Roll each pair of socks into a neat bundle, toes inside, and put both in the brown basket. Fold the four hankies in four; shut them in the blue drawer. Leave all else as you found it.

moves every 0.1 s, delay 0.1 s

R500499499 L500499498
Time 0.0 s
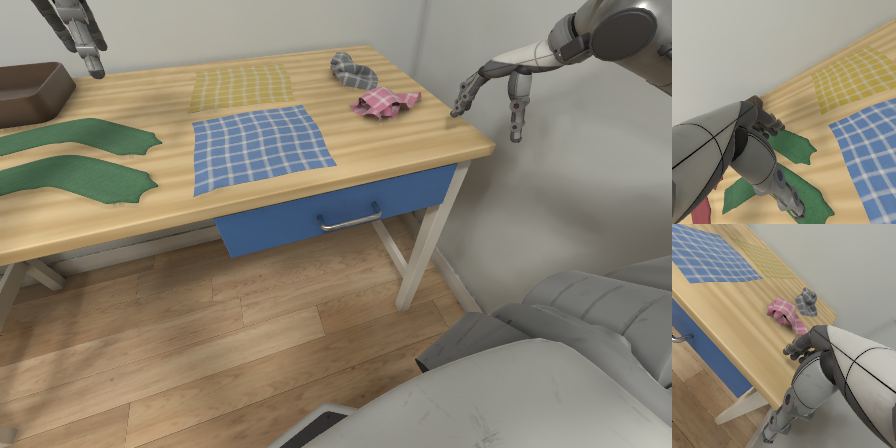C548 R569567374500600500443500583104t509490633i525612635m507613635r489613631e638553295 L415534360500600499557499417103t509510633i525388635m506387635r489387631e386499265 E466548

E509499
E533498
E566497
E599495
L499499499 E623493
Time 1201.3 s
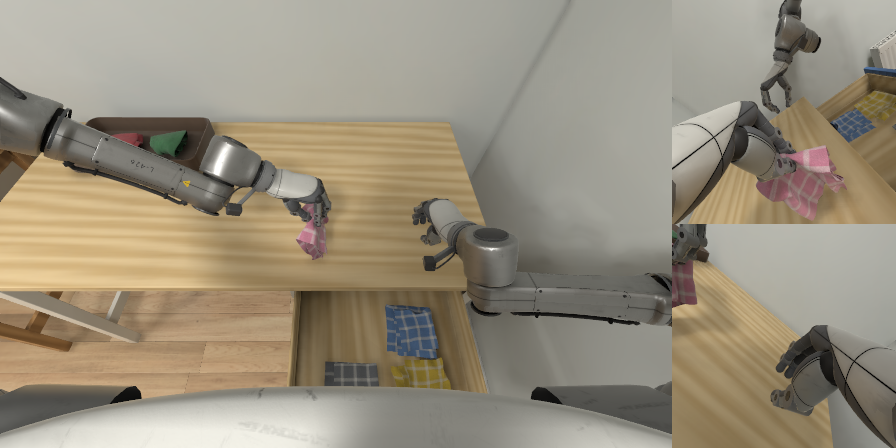C556 R551644343495596528485472595027t515529634i525572635m506572635r489572632e639587274 L486636343527596500404527499000t516462635i525447635m506446635r489449632e383543318 E500556

L489499487500500498500t502481494
L489499487500500498500t502481494
L489499487500500497500t502481494
L488499487t502481494
L489499487500500498500t502481494
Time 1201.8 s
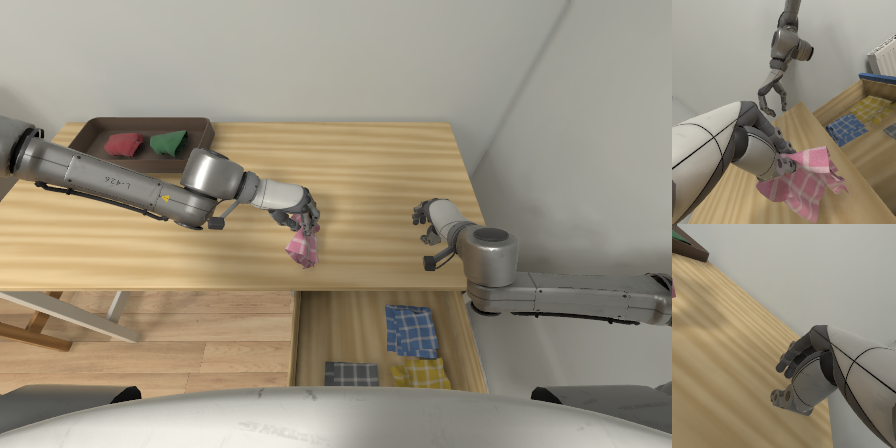C556 R551644343495596528485472595027t515529634i525572635m506572635r489572632e639587275 L480636337531595500405531499000t516462635i525447635m506446635r489449632e375545311 E500556

L490500487500500498500t502481494
L489500487499500498500t502481494
L489499487499501498500t502481494
L489499488500501498500t502481494
L490500487500500498500t502481494
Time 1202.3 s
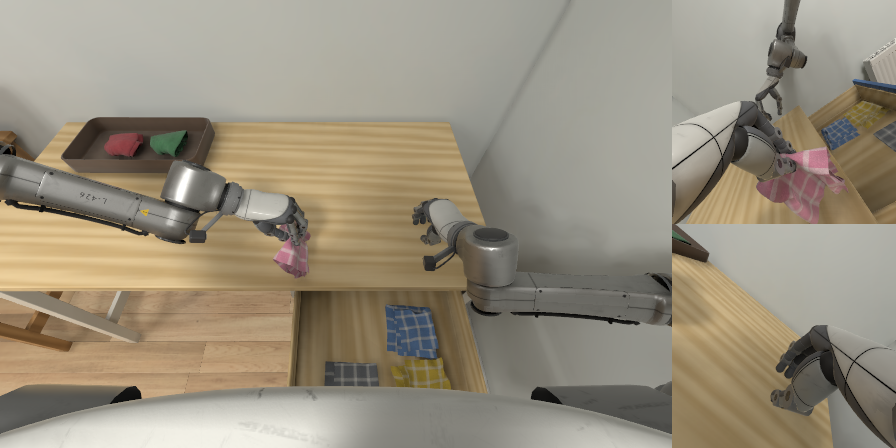C556 R551644343495596528485472595027t515529634i525572635m506572635r489572632e639587275 L475636330534594500406534500000t516462635i525447635m506446635r489449632e369547305 E500556

L490500486t502481494
L489500487500500499500t502481494
L490501487t502481494
L490501487500500499500t502481494
L490501487t502481494
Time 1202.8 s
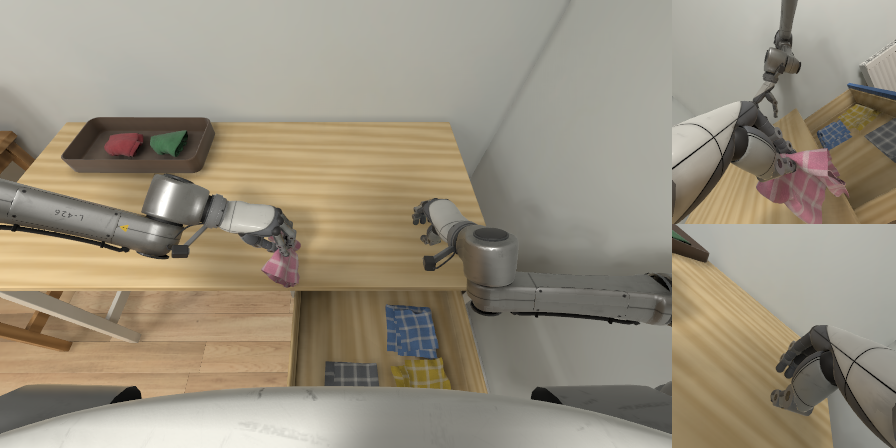C556 R551644343495596528485472595027t515529634i525572635m506572635r489572632e639587275 L469636324536593500407536499000t516462635i525447635m506446635r489449632e363548298 E500556

L490500487t502481494
L490501486499500499500t502481494
L490501486t502481494
L490501487500500499500t502481494
L490502487t502481494
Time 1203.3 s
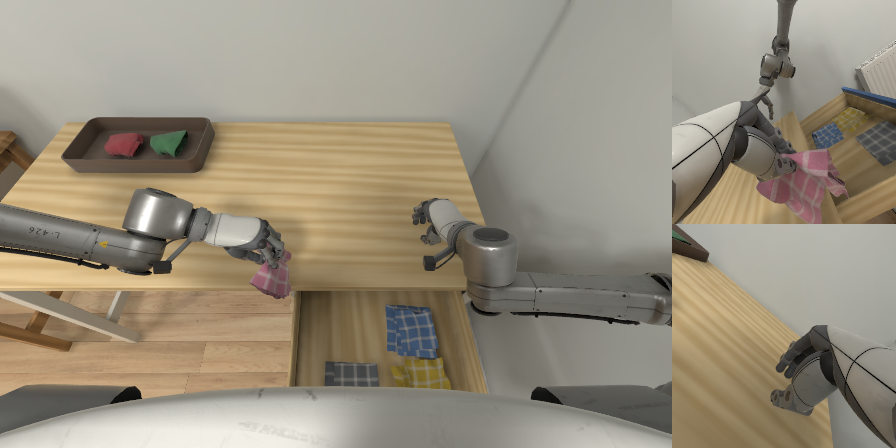C556 R551644343495596528485472595027t515529634i525572635m506572635r489572632e639587275 L464637317538593500407538499000t516462635i525447635m506446635r489449632e358548291 E500556

L490502487500501499500t502481494
L490502487500501499500t502481494
L490502488500500499500t502481494
L490502487t502481494
L490503487500500499500t502481494
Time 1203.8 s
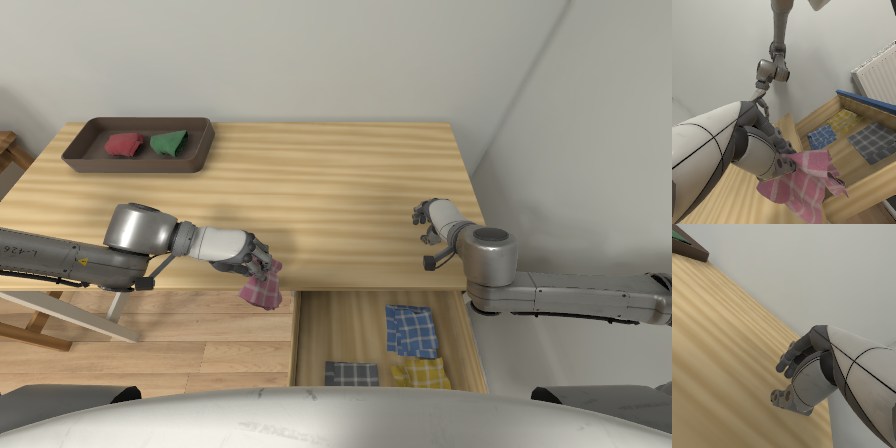C556 R551644343495596528485472595027t515529634i525572635m506572635r489572632e639587275 L458638310539592500408539499000t516462635i525447635m506446635r489449632e354548284 E500556

L490504488t502481494
L490505489t502481494
L491506489t502481494
L492508490t502481494
L492510491t502481494
